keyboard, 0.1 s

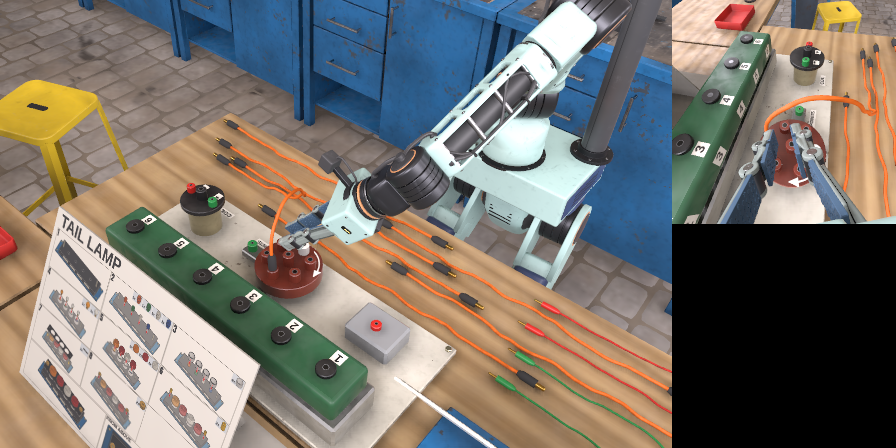R -52 755 786, -64 70 32, 30 -16 94, 21. Base. Camera 905, 2 68 73, 100 -2 0

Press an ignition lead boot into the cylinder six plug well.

> a4 r4 w16 i5 q5 l3
